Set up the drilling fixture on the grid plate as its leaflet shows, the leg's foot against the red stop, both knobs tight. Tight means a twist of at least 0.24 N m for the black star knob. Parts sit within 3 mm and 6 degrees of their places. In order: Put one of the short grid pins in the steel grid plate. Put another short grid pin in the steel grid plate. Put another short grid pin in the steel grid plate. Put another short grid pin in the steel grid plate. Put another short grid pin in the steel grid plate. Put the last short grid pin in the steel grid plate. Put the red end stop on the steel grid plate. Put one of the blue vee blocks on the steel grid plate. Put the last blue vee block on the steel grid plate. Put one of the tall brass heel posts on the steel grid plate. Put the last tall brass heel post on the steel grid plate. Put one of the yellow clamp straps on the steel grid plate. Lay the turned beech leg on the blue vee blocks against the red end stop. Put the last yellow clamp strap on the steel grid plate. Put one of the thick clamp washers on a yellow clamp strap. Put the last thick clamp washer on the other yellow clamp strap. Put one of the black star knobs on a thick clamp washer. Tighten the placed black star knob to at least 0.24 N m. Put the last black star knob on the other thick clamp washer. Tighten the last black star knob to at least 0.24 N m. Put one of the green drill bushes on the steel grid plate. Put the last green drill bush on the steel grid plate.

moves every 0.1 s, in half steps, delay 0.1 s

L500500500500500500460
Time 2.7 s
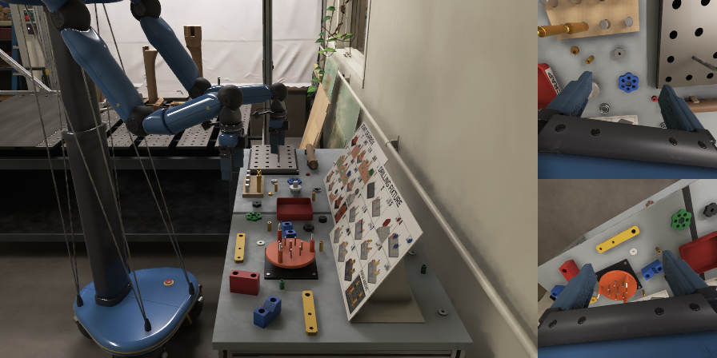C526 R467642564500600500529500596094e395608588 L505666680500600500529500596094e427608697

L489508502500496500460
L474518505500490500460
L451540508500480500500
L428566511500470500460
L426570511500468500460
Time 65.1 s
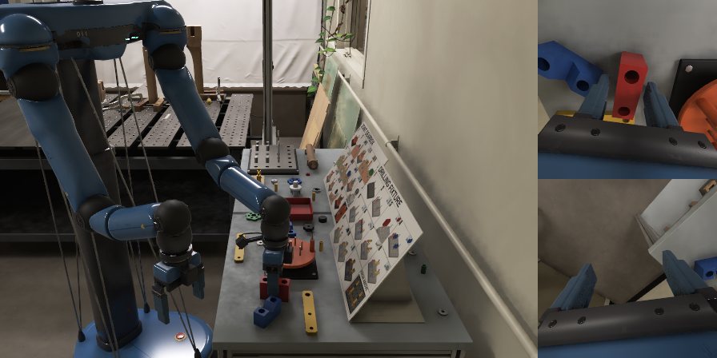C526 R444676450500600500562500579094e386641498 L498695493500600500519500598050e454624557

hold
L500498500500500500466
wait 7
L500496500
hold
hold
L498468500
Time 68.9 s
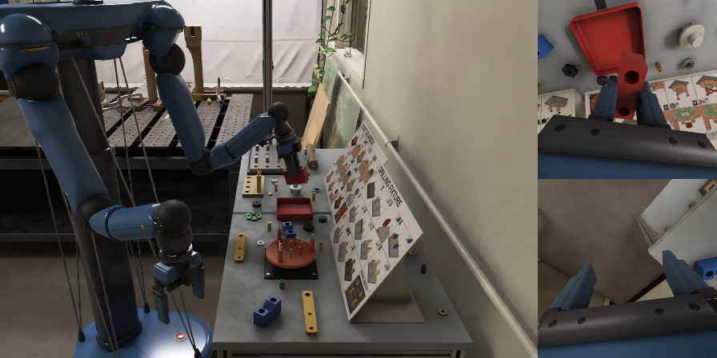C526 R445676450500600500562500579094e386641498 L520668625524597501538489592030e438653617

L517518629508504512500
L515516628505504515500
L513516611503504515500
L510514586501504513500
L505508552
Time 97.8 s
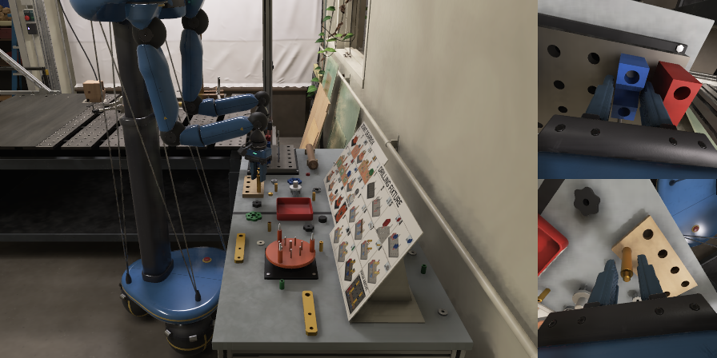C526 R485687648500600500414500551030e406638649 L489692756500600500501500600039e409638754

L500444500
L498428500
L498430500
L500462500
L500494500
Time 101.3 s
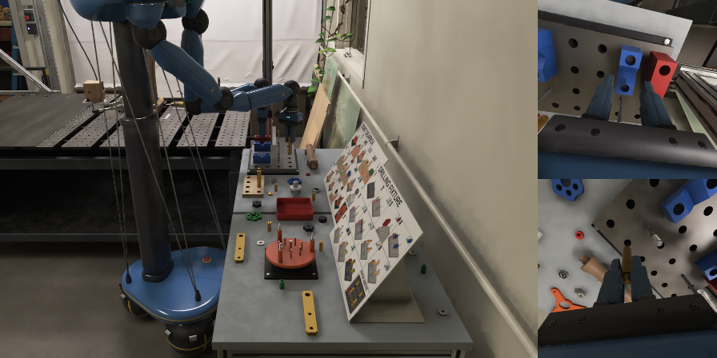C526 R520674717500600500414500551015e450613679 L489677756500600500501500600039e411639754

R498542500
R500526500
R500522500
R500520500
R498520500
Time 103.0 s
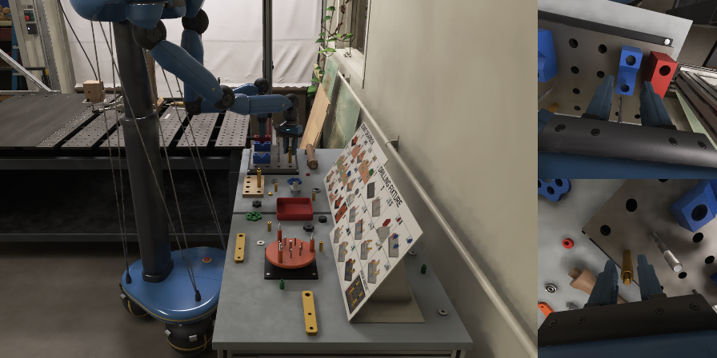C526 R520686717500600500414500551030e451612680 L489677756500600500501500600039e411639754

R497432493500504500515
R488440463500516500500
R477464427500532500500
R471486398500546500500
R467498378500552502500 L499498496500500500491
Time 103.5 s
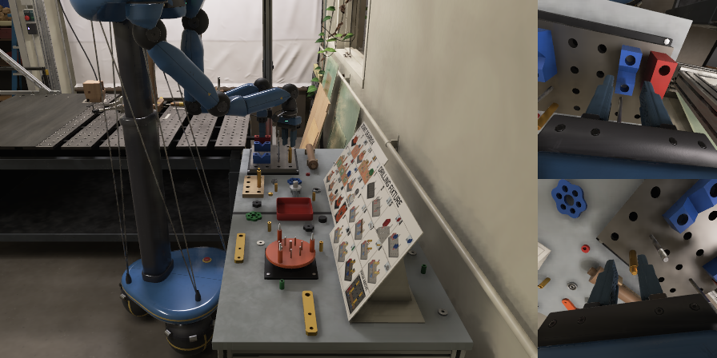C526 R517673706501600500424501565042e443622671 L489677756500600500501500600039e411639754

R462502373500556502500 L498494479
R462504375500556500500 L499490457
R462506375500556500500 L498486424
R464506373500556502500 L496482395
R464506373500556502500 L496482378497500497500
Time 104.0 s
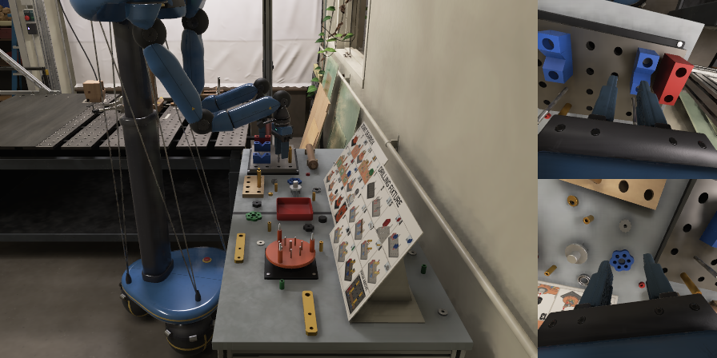C526 R507674672501600501468499595045e429632655 L488675743500600501501499600030e413639755

R462508373498556502500 L497484372495500495500
R462510373498556502500 L497486374
R464510375498556500500 L497488374497500497500
R464510375498556500500 L497492372496500499500
R464510373500556502500 L495494372
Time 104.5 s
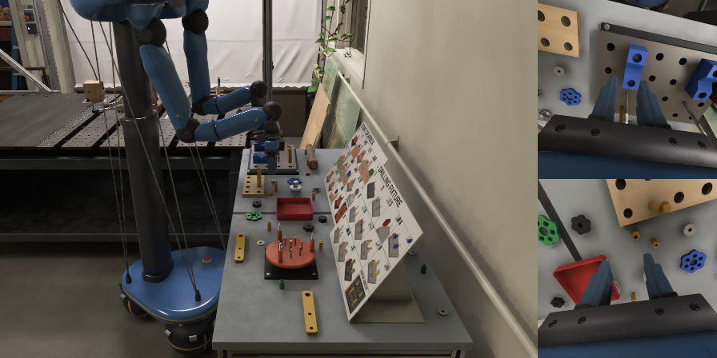C526 R497676637501600500521499598045e419635645 L487671708504600499501501600030e425639749

R464512375500554502500 L495498374499500504500
R464512375498556500500 L495500374501500506500
R464514375498556500500 L497502374501500504500
R464514373498554502500 L498504379
R464514373498556502500 L497500399
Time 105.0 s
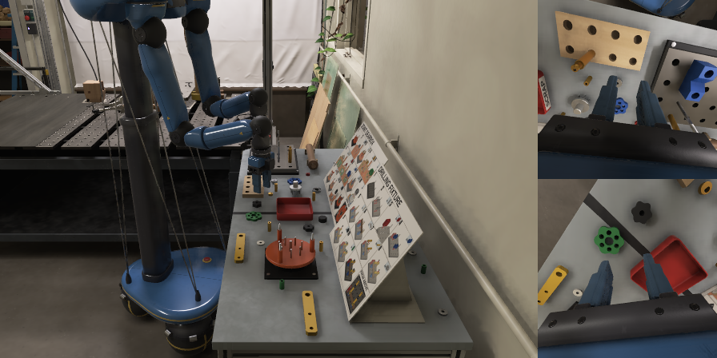C526 R487679602500600501568499574045e417635636 L486671673501600500501500600030e438633730

R464514375500556500500 L497496430
R464516375498554500500 L500502463
R463516377498554502500 L500506490
R465514378498556502500 L500504500
R466512382498554500500 L502502502500500500500
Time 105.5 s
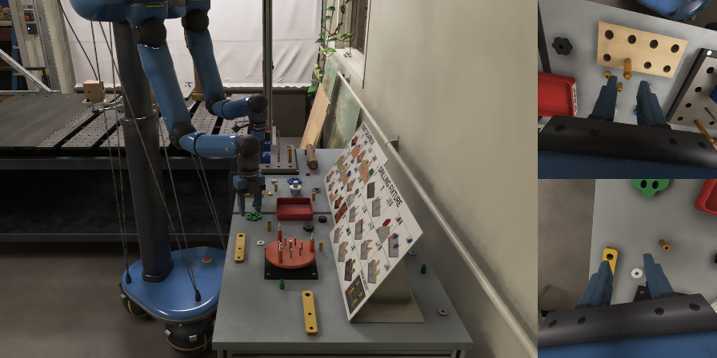C526 R477684568500600501596500529045e421630621 L486672660500600500501500600030e440631723

R472510404498542500500
R480506430498530500500
R490504463498516500500 L500498500
R496506489
hold
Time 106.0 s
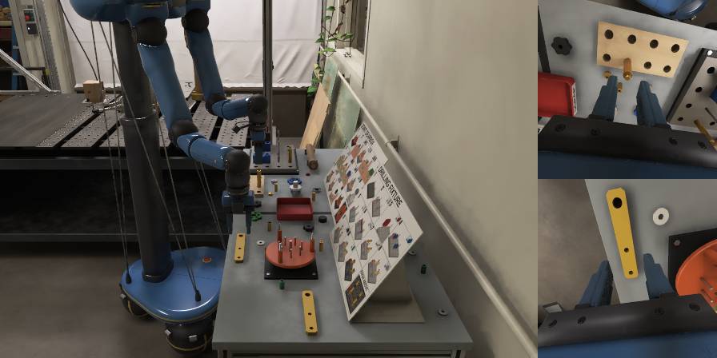C526 R472686549500600500600500500045e423626612 L486672659500600500501500600030e440631723

hold
R502500500500500500500
hold
R500500500
hold
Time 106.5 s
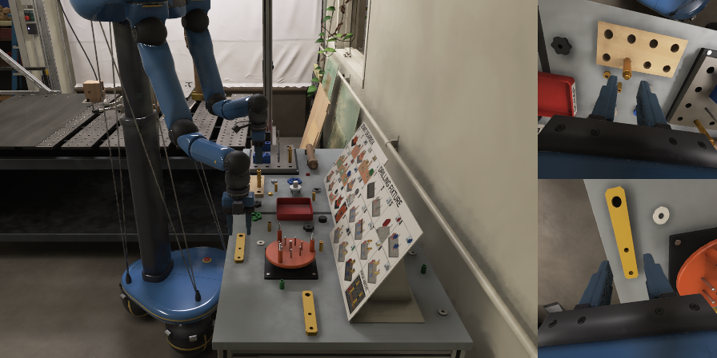C526 R472687549500600500600500500045e423626612 L486672660500600500501500600030e440631723

hold
hold
R500500502 L500500502
hold
hold
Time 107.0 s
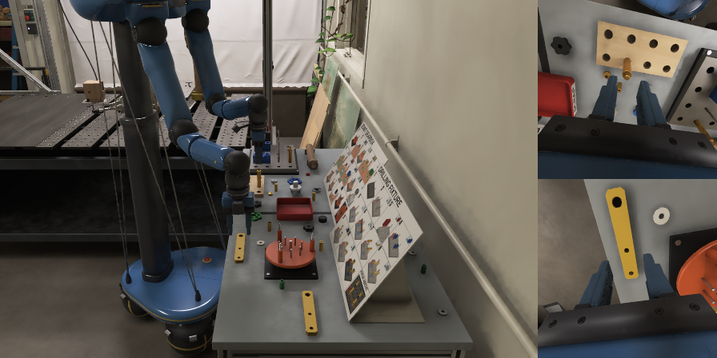C526 R472687549500600500600500500045e423626612 L486672660500600500501500600030e440631723

L500500500
hold
R500504500 L500508500
R500516502 L500522500
R500536502 L498534500
R498554500 L498544500
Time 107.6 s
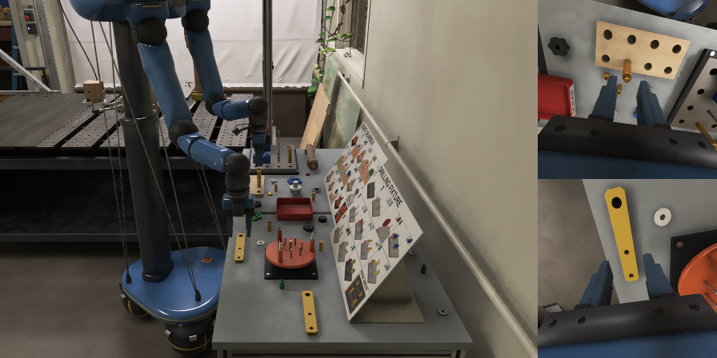C526 R472691549500600500600500500045e423626612 L486677660500600500501500600030e440631724

R498556500 L500548500
R498548500 L500544500
R500532500 L500532500
R500518500 L500520500
R500510502 L500510502
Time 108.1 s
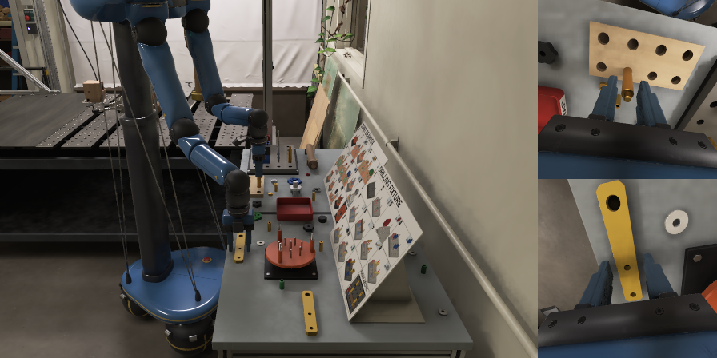C526 R472703549500600500600500500045e424625610 L486687660500600500501500600030e439631725

hold
hold
R500498500500500500460 L500498500500500500470
R500500500500500500460
R500500500500500500460
hold
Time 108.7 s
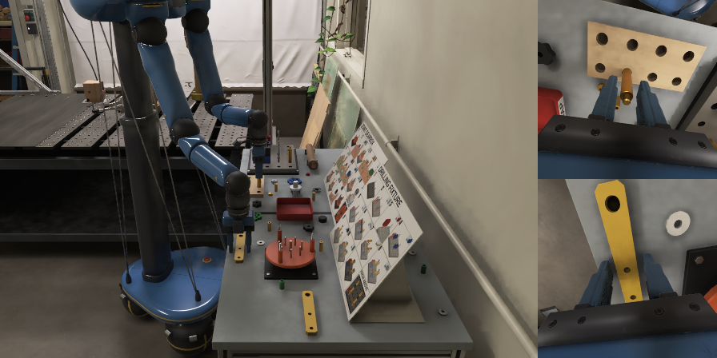C526 R472703549500600500600500500040e424625610 L486688660500600500501500600020e439632725

R500498500500500500467
hold
hold
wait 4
R500470500 L500472500
R500440500 L500446500
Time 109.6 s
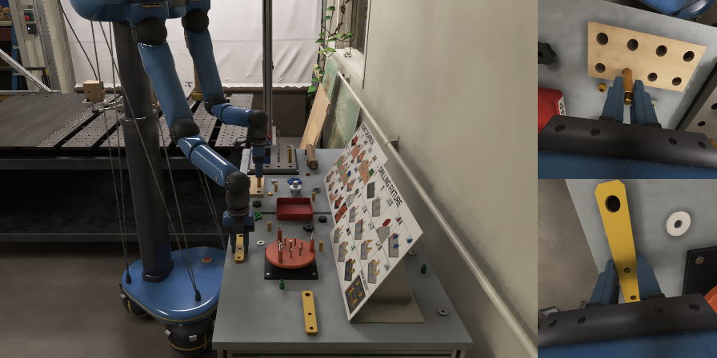C526 R472701549500600500600500500028e424625611 L486685660500600500501500600015e439632725

R500426502 L498436502
R501428506 L498438508
R516442532 L503448542
R534458561 L509460582
R548470582 L515472608495500497500
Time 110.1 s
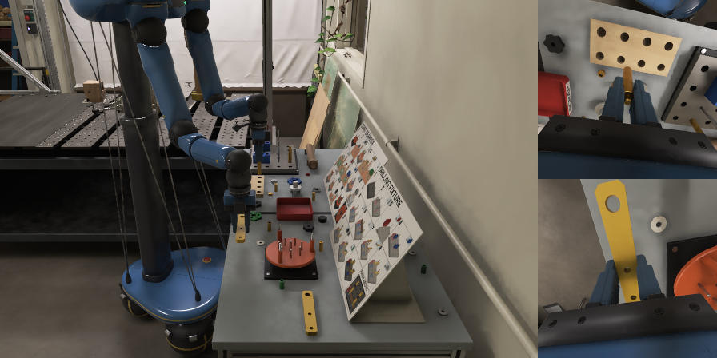C526 R475685556500600500600500500028e423628616 L487670668501600500501500600015e438633729

R553478595 L521476621492500492500
R554484600 L526480626494500490500
R554488600 L530484625496500489500
R554496598 L535486622498500489500
R554502598 L542488620502500492500
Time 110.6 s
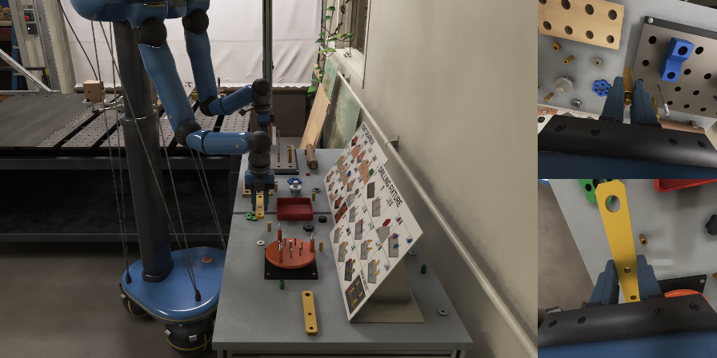C526 R490682583500600499600500500028e425631628 L494665703509599493501507600015e428638748

R555506596 L547494621503500495500
R554508592 L551502622505500497500
R543504575 L554512618508500502500
R529498553 L557520615509500506500
R515500526 L560524611508500510500
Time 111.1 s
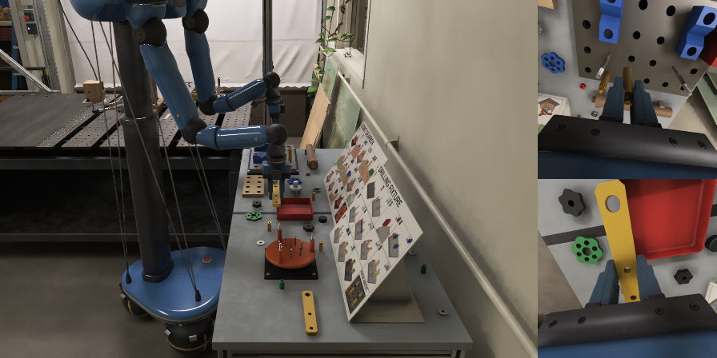C526 R503683605500600500600500500028e429631635 L509667735508600497502503600015e431638752

R505504507 L561524605506500511500
R500504500 L551516585504500509500
L538508561503500507500
L521506533
L506508510
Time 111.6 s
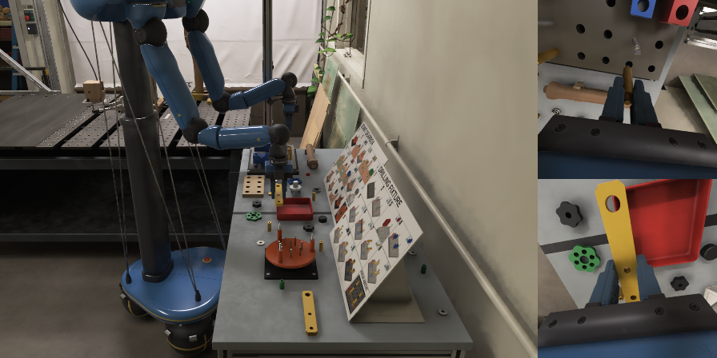C526 R504685606500600500600500500028e429631635 L520671755500600500501500600015e444635754

hold
hold
L500498500
hold
L500504502
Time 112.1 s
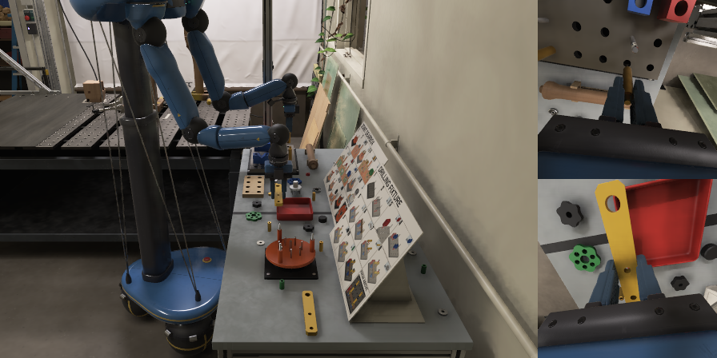C526 R503685606500600500600500500028e429631635 L521672755500600500502500600015e443635754

R498496500 L500524500
L500544500
L498540500
L498528500
L498522500
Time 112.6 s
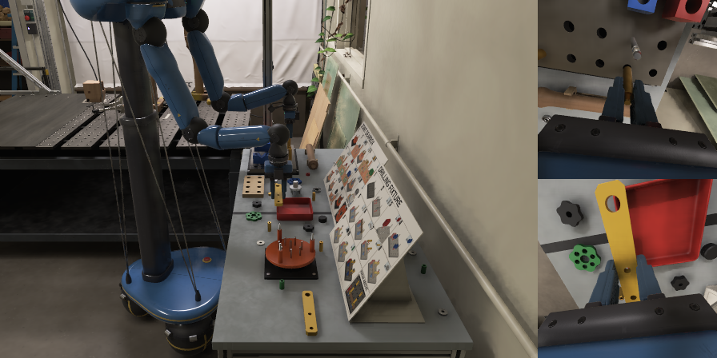C526 R503685606500600500600500500028e429631635 L521681755500600500502500600015e442636754

L498520500
L500520502
L500518502
L500510500
hold
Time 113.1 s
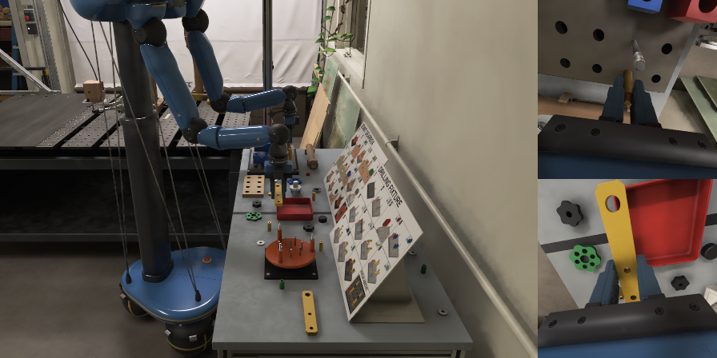C526 R503685606500600500600500500028e429631635 L521686755500600500502500600015e441636754

hold
R504492519 L500502502500500500515
R507488544500496500500
R512486576500494500500
R516484604500492500500 L500496502
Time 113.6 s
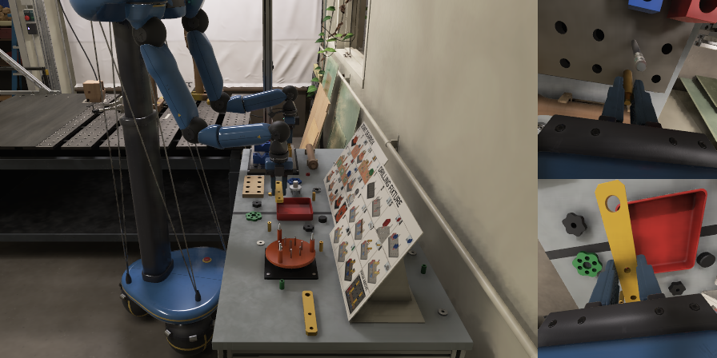C526 R505683615500600500600500502028e429632639 L521686755500600500502500600027e441636754

R519486619500490500500 L500462502
R518492623502490500500 L502430498500502500525
R519502621502490500500 L512436490500522500500
R518508614502490500500 L524458483500546502500
R515506593502492500500 L536478477500562502500
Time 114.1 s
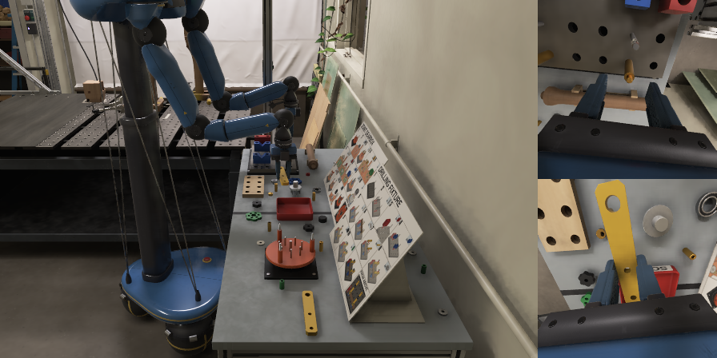C526 R510683649500600500599500512028e431631649 L524673753500600500519500598055e446635754

R512502568 L542492474500570500500
R506504536500498498500 L545498473500574500500
R502504511 L543498472500576500500
R498502500502500500500 L541500472500576500500
L541502472500574498500
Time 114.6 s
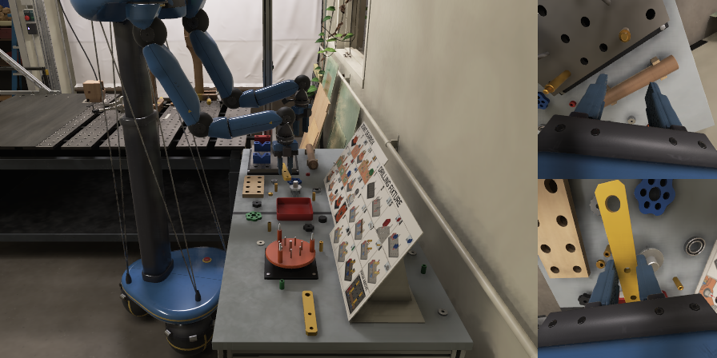C526 R511684658500600500599500514028e432631652 L535672747499600500574500567055e456631752

L543506472498574498500
L542508474498574500500
L538504477500564500500
L529498482500550498500
L514502491500530498500
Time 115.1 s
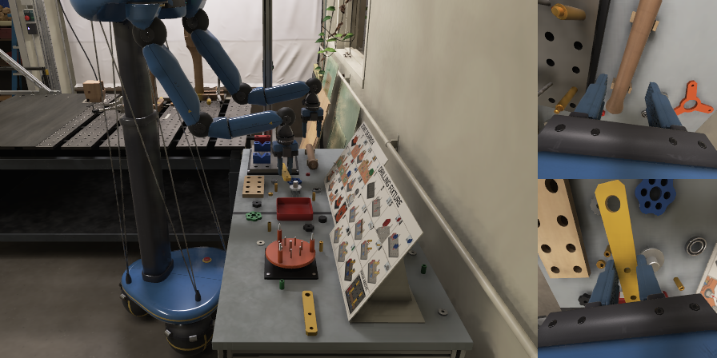C526 R511685658500600500599500514028e432631652 L547674739500600500600500503055e468624748

L502506498
hold
hold
L500500500
hold
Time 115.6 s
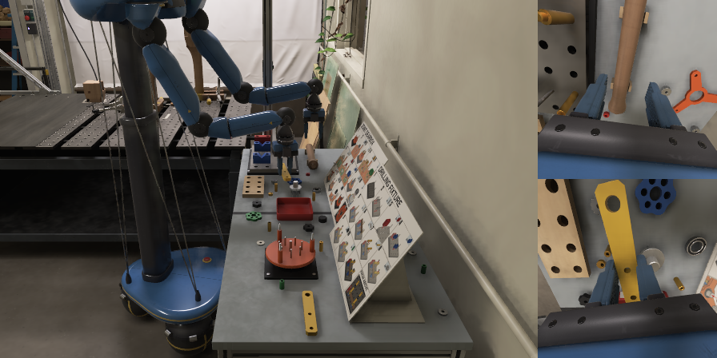C526 R511684658500600500599500514028e432631652 L547675739500600500600500498055e468624748

L498502500
L496516499
L496534499
L494554499
L492568498
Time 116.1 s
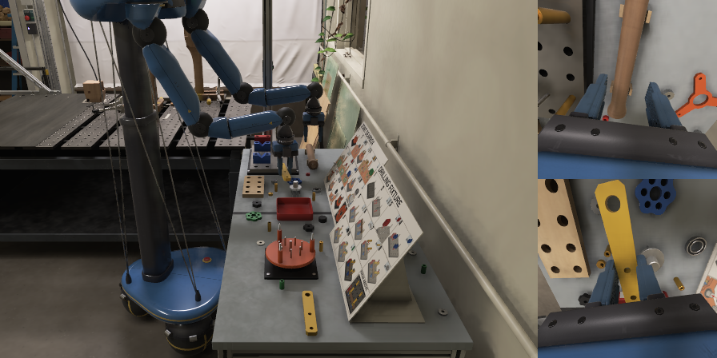C526 R511685658500600500599500514028e432631652 L547681739500600500600500498055e468624748

L494566499
L498558500
L498548500
L498540500
L500528500
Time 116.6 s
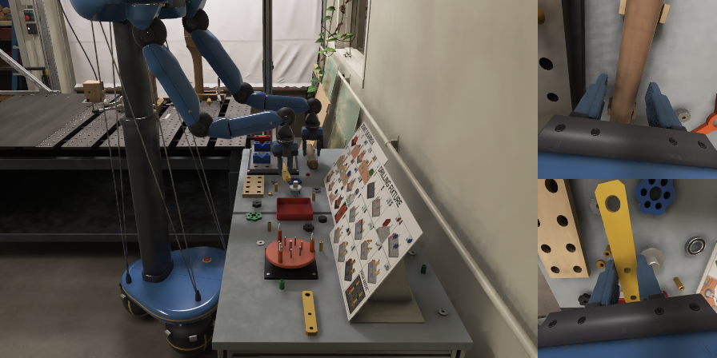C526 R511685658500600500599500514028e432631652 L546699739500600500600500498055e468624748

L500514500
L500504500
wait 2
L498498500500500500460
L498498500500500500460
L500500500500500500460
hold
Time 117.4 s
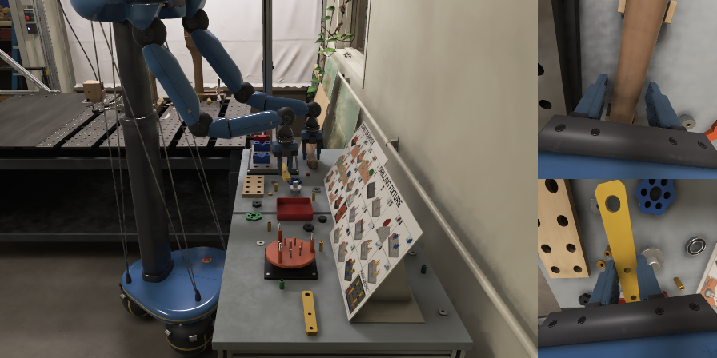C526 R511685658500600500599500514028e432631652 L546701738500600500600500498055e469624748

hold
L498498502500500500460
hold
L500498500
hold
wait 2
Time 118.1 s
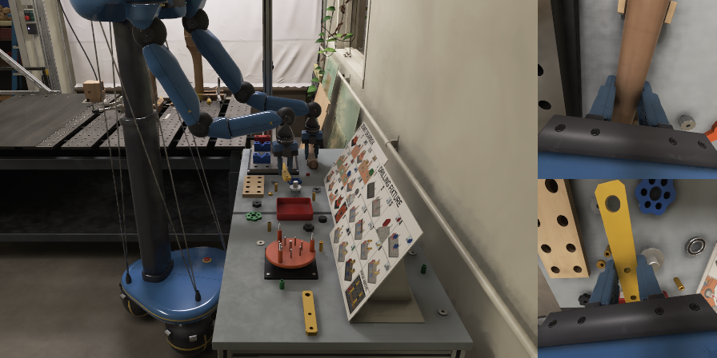C526 R511685658500600500599500514028e432631652 L546701739500600500600500498033e469623748

hold
L498470500
L498444500
L498434500
L494434501
L474428498
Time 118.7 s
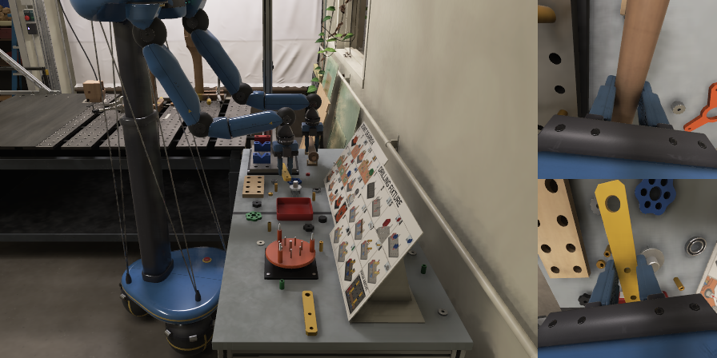C526 R511685658500600500599500514028e432631652 L546687738500600500600500498033e466625748

L448424495
L426422494
R498496500 L411420493498500500500
L402430491496500489500
L396448490496500481500
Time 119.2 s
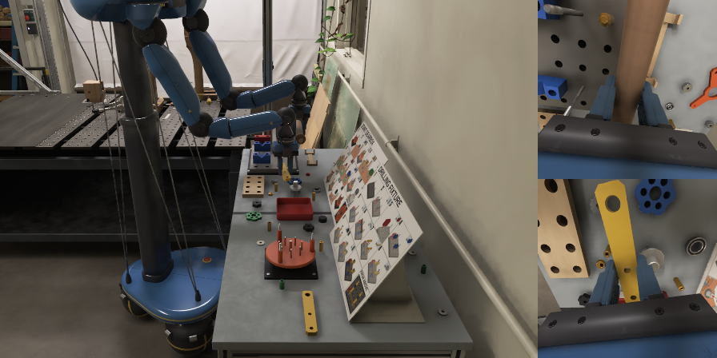C526 R511685658500600500599500514028e432631652 L525666736505600499600495498033e448634749

L388472488496500483500
L384498489
L390532490500500508500
L403556493502500519500
L426558494504500519500
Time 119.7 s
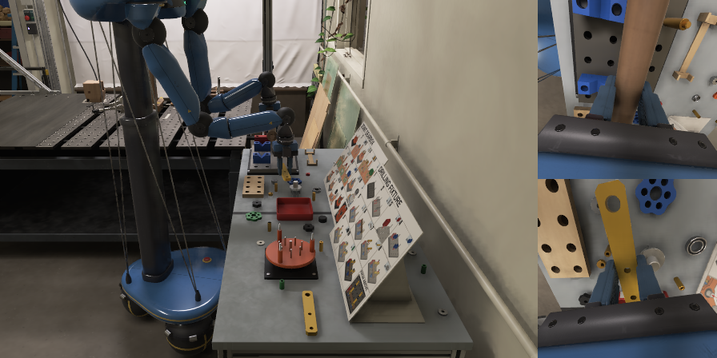C526 R511684658500600500599500514028e432631652 L496669734507600498600493499033e419639754

L448546495503500513500
L472528498503500507500
L490514500
hold
L500500502
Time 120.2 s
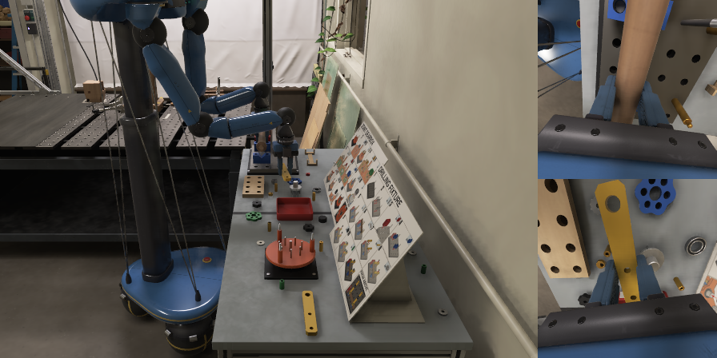C526 R511685658500600500599500514028e432631652 L488677733500600500600500498033e414639755

hold
hold
L499512496
L498524491
L497526493
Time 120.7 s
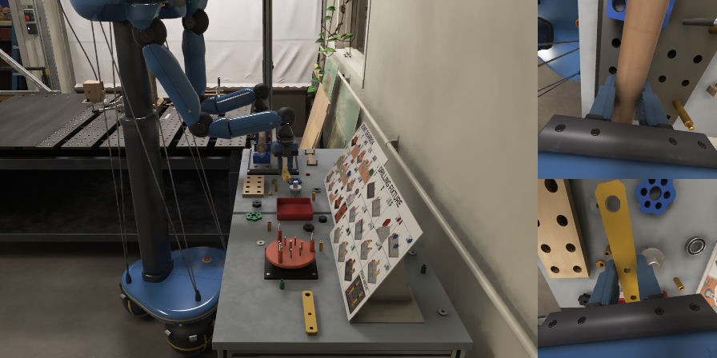C526 R511685658500600500599500514028e432631652 L489680732500600500600500499033e414639756

L498526498
L498526500
L498524500
L498518500
L500512502
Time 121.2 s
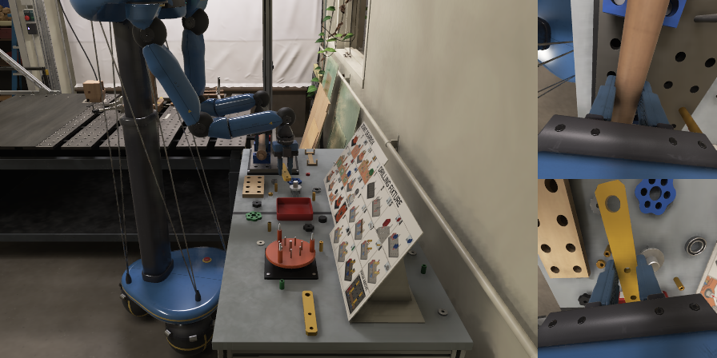C526 R511685658500600500599500514028e432631652 L488687732500600500600500499033e413639756

L500504508
L499500512
L500498510
L499498504
hold
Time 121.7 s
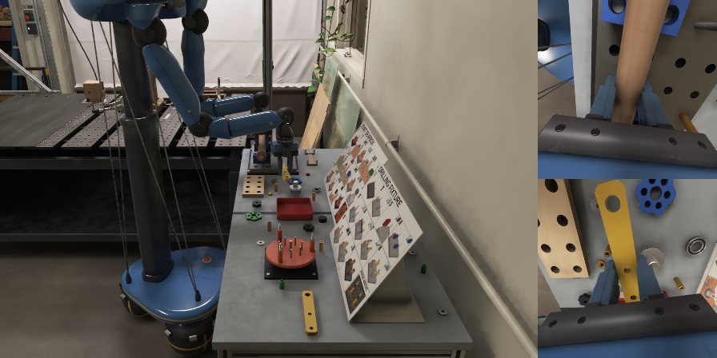C526 R511685658500600500599500514028e432631652 L488688734500600500600500498033e412639756

hold
L500498502
L499498504
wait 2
L500500502500500500515
hold
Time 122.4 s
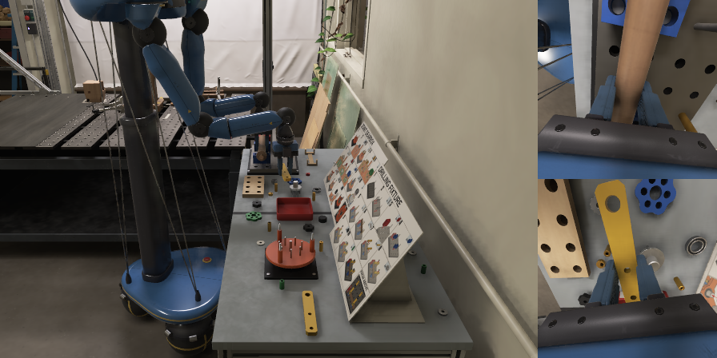C526 R511685658500600500599500514028e432631652 L488688734500600500600500498033e412639756

hold
hold
hold
hold
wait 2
R499494504500498500500 L500492500
